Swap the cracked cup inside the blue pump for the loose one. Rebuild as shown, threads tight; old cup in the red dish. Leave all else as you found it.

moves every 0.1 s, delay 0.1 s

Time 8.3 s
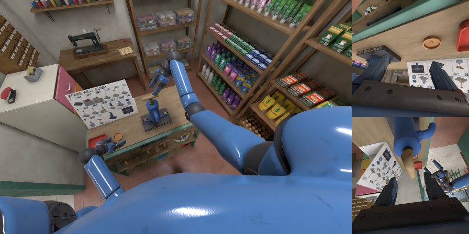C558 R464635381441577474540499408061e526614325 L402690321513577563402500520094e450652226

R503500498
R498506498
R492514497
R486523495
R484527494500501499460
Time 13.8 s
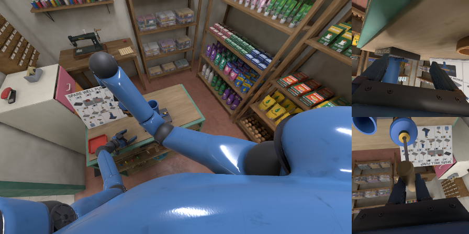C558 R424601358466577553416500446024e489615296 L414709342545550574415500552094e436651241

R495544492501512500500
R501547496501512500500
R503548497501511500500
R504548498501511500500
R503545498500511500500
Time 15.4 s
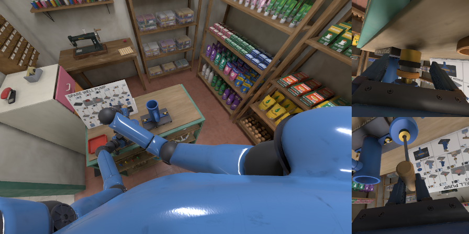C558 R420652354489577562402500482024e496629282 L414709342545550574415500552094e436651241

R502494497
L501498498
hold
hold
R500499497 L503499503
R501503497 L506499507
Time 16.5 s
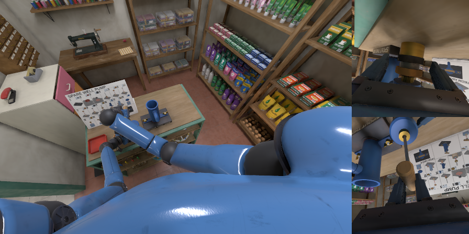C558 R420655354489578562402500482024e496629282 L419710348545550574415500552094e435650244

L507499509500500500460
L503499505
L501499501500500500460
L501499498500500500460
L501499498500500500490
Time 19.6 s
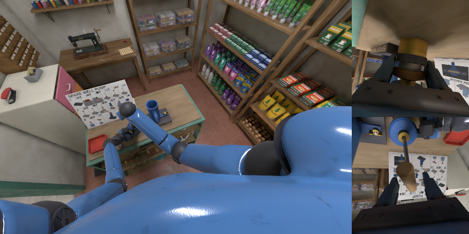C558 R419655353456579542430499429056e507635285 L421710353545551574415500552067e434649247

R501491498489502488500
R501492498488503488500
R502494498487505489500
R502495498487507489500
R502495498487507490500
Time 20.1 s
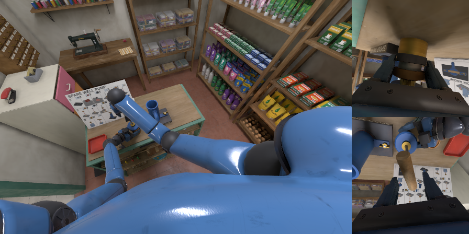C558 R419652353476594525426499433056e495623294 L421710353545551574415500552067e434649247

R502496498487507490500
R502496498488507490500
R502495498489506491500
R502496498491508493500
R501497498495523496500
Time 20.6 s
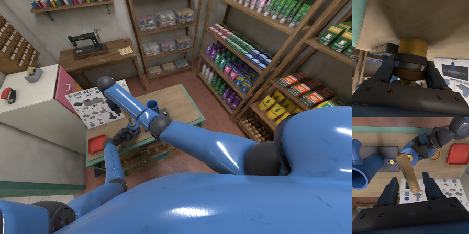C558 R420650352497600504417499444056e486605303 L421710353545551574415500552067e434649247

R501498499499539499500
R501499499501547500500
R501499499500549500500
R500499499500548500500
R500499499501548500500
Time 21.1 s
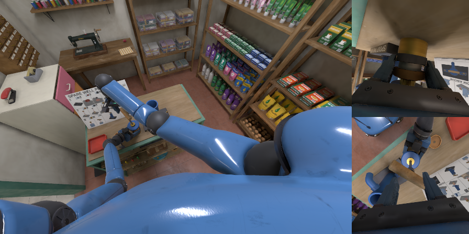C558 R420649352501600499401501511056e484600305 L421710353545550574415500552067e434649247

R500499499501549500500
R500499499500549500500
R500499499500548500500
R501499499500548500500
R501499499501548500500
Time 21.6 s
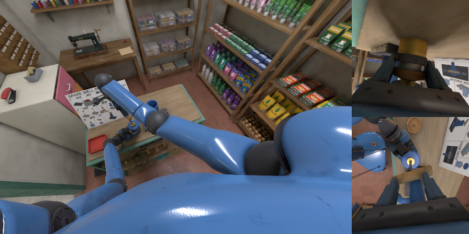C558 R420649352501600499449501586056e484600305 L421710353545551574415500552067e434649247

R501499500501548500500
R500499499500548500500
R500500499500545500500
R500500499500528500500
R501499499500510500500
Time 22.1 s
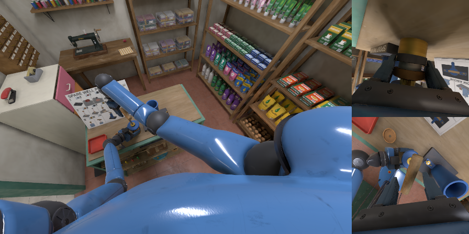C558 R420649352500600499536500593056e484600305 L421710353545551574415500552067e434649247

hold
hold
hold
hold
R500500499
hold
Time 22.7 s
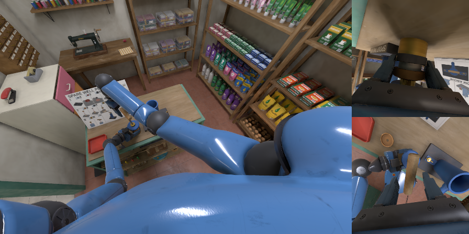C558 R420649352500600499544500590056e484600305 L421710353545551574415500552067e434649247

hold
hold
R501506499
R501514500
R501517500
R501514499500496500460
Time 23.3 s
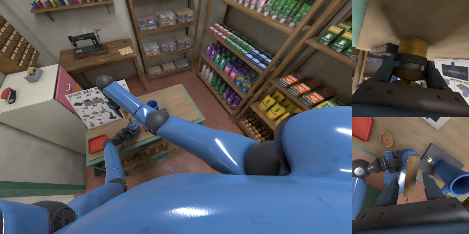C558 R420653352500600499544500590056e484601305 L421710353545551574415500552067e434649247

R501508499500478500460
R501502499500459500460
R500499499500451501500
R500499499500449501500
R501499499500448500500
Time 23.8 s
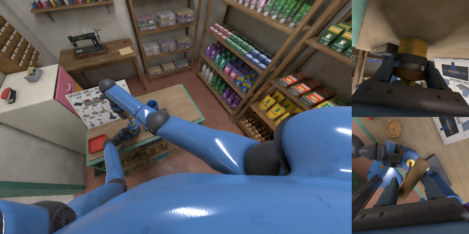C558 R420657352500600499494501600056e484601304 L421710353545550574415500552067e434649247

R501499499500448500500
R500499499500449501460
R500499500500449501463
R501499500500448500500
R500499500500448500500
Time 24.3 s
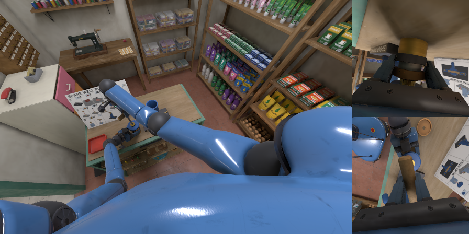C558 R420657352500600499413500550025e485602304 L421710353545550574415500552067e434649247

R500499500500449500500
R500499500500449500500
R500499500500449501500
R500499500500449501500
R500499500500449500500
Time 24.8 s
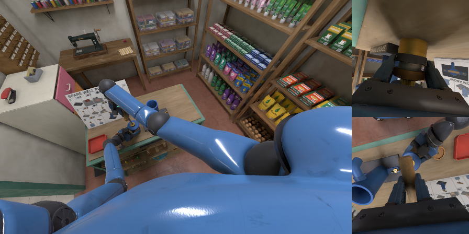C558 R420657352500600500411500455025e484602304 L421710353545550574414500552067e434649247

R500499500500448500500
R500499499499448501500
R500499499499449501500
R500499499499449500500
R500499499499448500500
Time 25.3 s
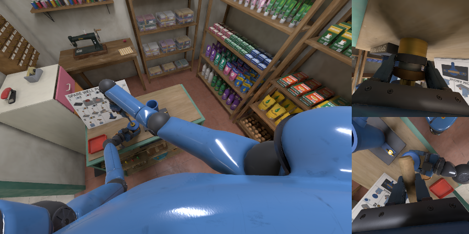C558 R421657352500600500488500401025e485602304 L421710353545550574414500552067e434649247

R500499499499448500500
R500499499499449500500
R500499499499449500500
R500499499499448500500
R500499499499448500500
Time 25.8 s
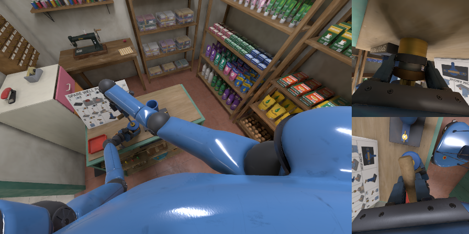C558 R420657352500600500576500435025e484602304 L421710353545550574415501552067e434649247

R500499499499449500500
R501499499499449500500
R501499499499449500500
R501499499499449500500
R501499499499452500500
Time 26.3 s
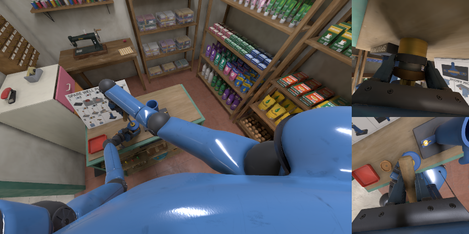C558 R420657352500600500596500528025e485602304 L421710353545550574415501552067e434649247

R501499499499470500500 L501499499
hold
hold
hold
R500499499499500499531
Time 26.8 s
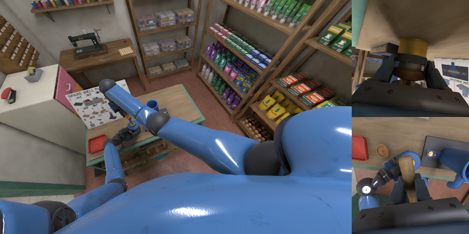C558 R420657352500600500574500568025e485602304 L421710353545550574415500552067e434649247

hold
hold
hold
hold
hold
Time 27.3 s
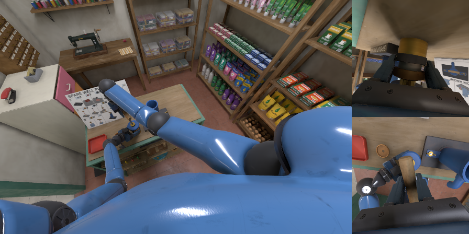C558 R420657352500600500574500568036e484602304 L421710353545550574415500552067e434649247

R501500499500500500500
hold
R501496499500502500500
R501489500500505500500
R501485500500510500500
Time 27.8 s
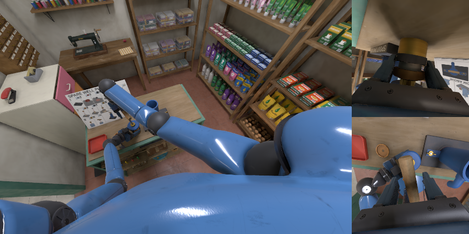C558 R420656352500600500574500567056e484601304 L421710353545550574415500552067e434649247

R501484499500515500500
R500488499500525500500
R500494499500539500500
R501498499500548500500
R501499500500550499500
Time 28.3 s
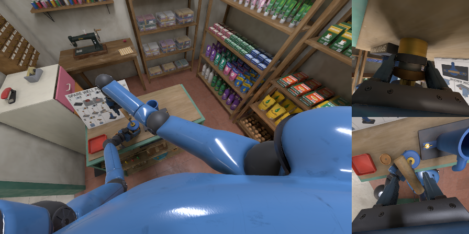C558 R420650352500600499595500530056e484601305 L421710353545550574415500552067e434649247

R501500500500551499500
R500499499501551500500
R500499499501551500500
R501499499500551500500
R501500499500551500500
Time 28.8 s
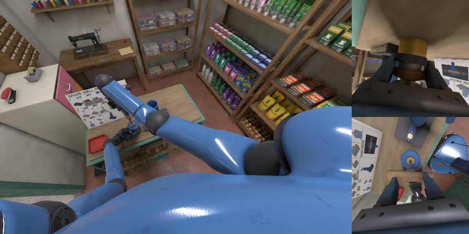C558 R420650352500600500578500438056e484601305 L421710353545550574415500552067e434649247

R501500500500551500500
R501499499500551500500
R501499499500551500500
R500500499500551500500
R500500500500551500500
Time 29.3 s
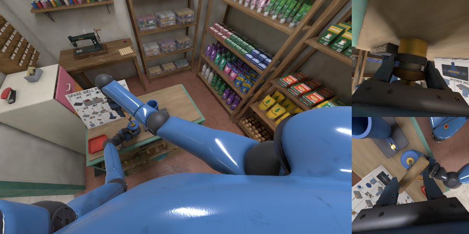C558 R421650352500600500492500400056e484601304 L421710353545550574415500552067e434649247

R501499500500551500500
R501499499500551500500
R501499499500551500500
R500499499500551500500
R500499499500551500500
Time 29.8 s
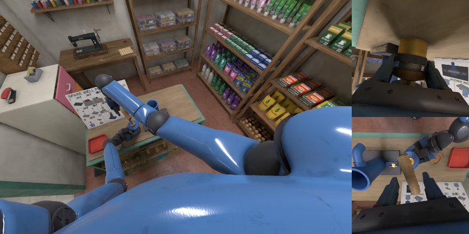C558 R420650352500600500413500452056e484601305 L421710353545550574415500552067e434649247

R501499499500551500500
R501499500500551500500
R501500500500551500500
R500500499500551500500
R500499499500551500500
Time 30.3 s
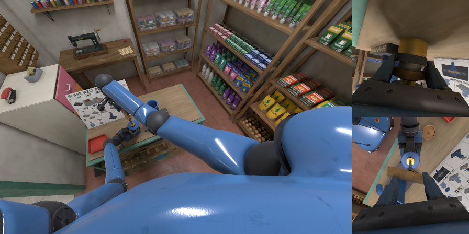C558 R420650352500600500411500546056e484601305 L421710353545550574415500552067e434649247

R501499499500551500500
R501499500500551500500
R501499500500551499500
R500499499500551499500
R500503499501544500500
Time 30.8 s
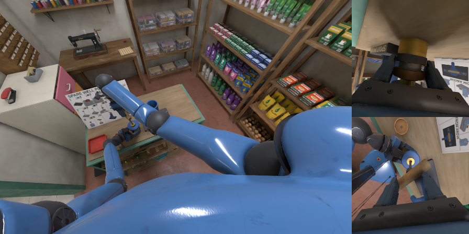C558 R421650352500600499489501599056e484600305 L421710353545550574415500552067e434649247

R501509499501530500500
R501513499500519500500
R500515499500512500500
R501511500500495500460
R501505500500470501460
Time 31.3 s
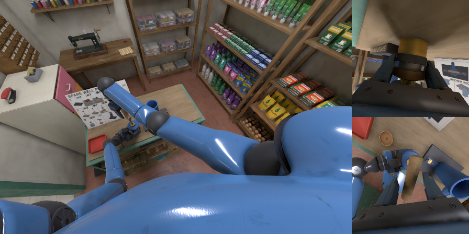C558 R420655352501600499542500591056e484601304 L421710353545550574415500552067e434649247

R501500499500454501460
R501499499500449500500
R500499499500449500490
R500499500500449500467
R500499500500449500500
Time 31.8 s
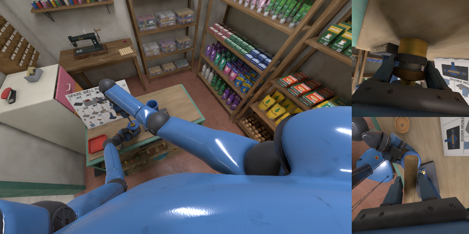C558 R420657352500600500465500594037e484602304 L421710353545550574415500552067e434649247

R501499500500449501500
R501499500500448501500
R500499500500448500500
R500499500500449500500
R500499500500449500500
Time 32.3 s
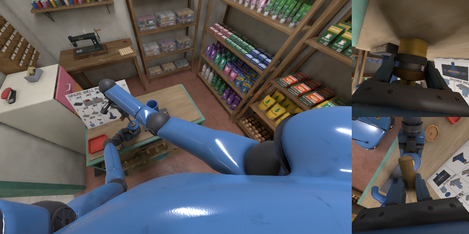C558 R420656352500600500402500522025e484602304 L421710353545550574414500552067e434649247

R500499500500448500500
R500499500500448500500
R500499500500449500500
R500499500500449500500
R500499500500449500500
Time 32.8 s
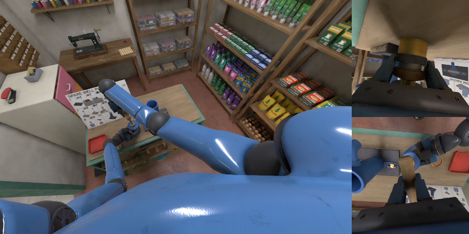C558 R420656352500600500428500431025e484602304 L421710353545550574414501552067e434649247

R500499499500448500500
R500499499500448500500
R500499499499449500500
R500499500499449500500
R500499499499449500500
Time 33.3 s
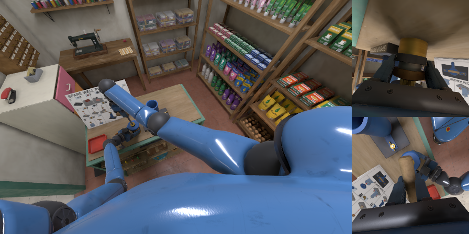C558 R420656352500600500518500402025e484602304 L421710353545550574415501552067e434649247

R500499499500448500500
R500499499500448500500
R500499499499449500500
R500499499499449500500
R501499499499448500500
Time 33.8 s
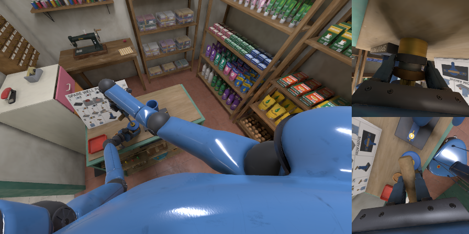C558 R420656352500600500592500460025e484602304 L421710353545550574415501552067e434649247

R501499499499448500500
R500499499499449500500
R500499499500449500500
R501499499500460500500
R501499499499481500500
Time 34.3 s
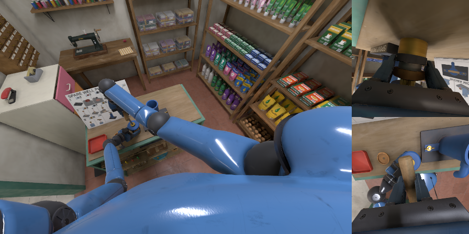C558 R420656352500600500584500555025e484602304 L421710353545550574415500552067e434649247

hold
hold
R500499499500500500531
hold
hold
hold
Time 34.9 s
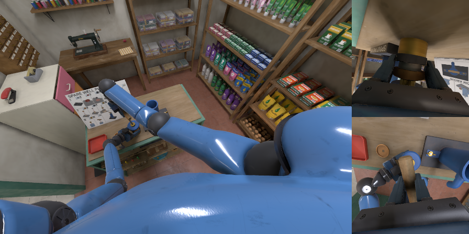C558 R420656352500600500574500568028e485602304 L421710353545550574415500552067e434649247

R501500499
hold
R501499500
R501493500500504500500
R501487500500508500500
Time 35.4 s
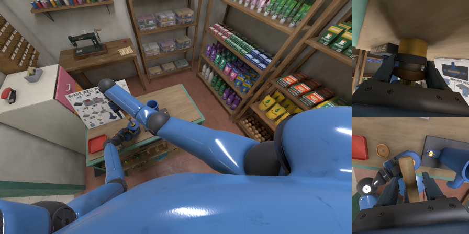C558 R420656352500600500574500567056e485602304 L421710353545550574415500552067e434649247

R501484499500513500500
R500485499500519500500
R500491499500532500500
R501496499500544500500
R501499500500550499500
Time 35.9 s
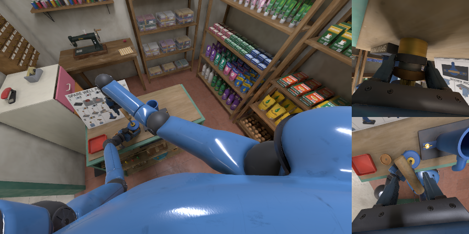C558 R420649352500600500595500530056e484601305 L421710353545550574415500552067e434649247

R501500500500551499500
R500499499500551500500
R500499499500551500500
R501499500500551500500
R501499500500551500500
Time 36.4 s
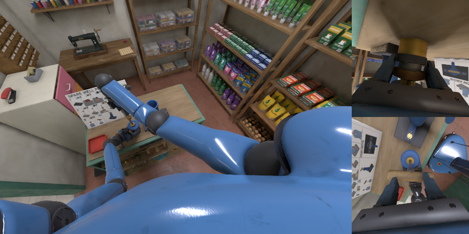C558 R420649352500600499578499438056e484600305 L421710353545550574415500552067e434649247

R501500499500551500500
R500499499500551500500
R500499499500551499500
R501499499500551499500
R501499500501551500500
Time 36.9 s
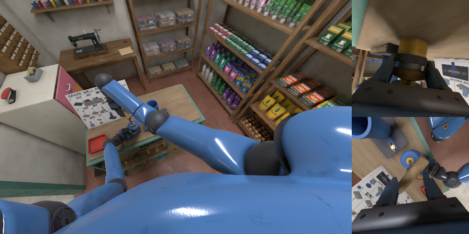C558 R420649352501600499491499400056e484600305 L421710353545550574415500552067e434649247

R501500500501551500500
R500500499500551500500
R500499499500551500500
R501499500500551500500
R501499499500551500500
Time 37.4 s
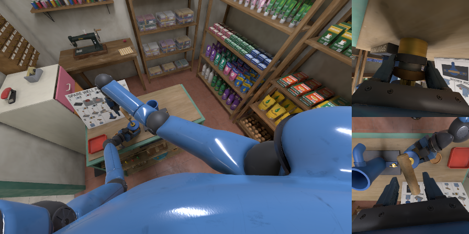C558 R420649352500600500412500452056e484600305 L421710353545550574415500552067e434649247

R501499499500551500500
R500499499500551500500
R501500500500551500500
R501500500500551500500
R501499500500551500500
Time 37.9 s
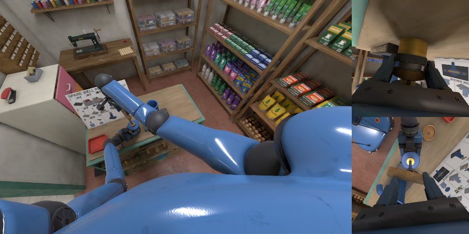C558 R421650352500600499411501546056e484600305 L421710353545550574415500552067e434649247

R500499499501551500500
R500499499501551500500
R501500499500551500500
R501499500500551500500
R501501500500549500500
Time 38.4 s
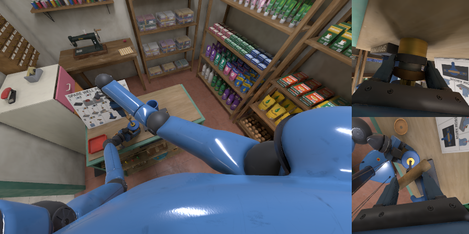C558 R420649352500600500489500599056e484601305 L421710353545550574415500552067e434649247

R500506499500537500500
R501512499500524500500
R501514499500515500500
R501513499500506500460
R500508499500483500460
